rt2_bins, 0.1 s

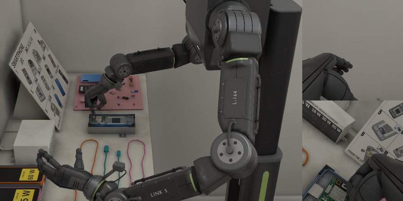R 411 -260 55, 1 9 -100, 99 -11 0, 0, tips 18 37 69, 15 40 105, 5 36 63, -8 33 56, -19 33 50. L 511 271 249, 30 -94 17, -91 -34 -23, 81, tips 13 10 103, 18 -89 104, 3 -89 105, -11 -90 102, -24 -88 86. Base. Camera 450 1328 971, -13 -87 -48, -99 14 3

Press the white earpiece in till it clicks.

0 128 128 127 128 128 128 255 128 128 128 128 128 128 128 128 128 128 128 128 128 128 128 128 128 128 128 128 128 0 128 128 128 128 128 128 128 128 128 128 128 128 128 128 128 128 128 128
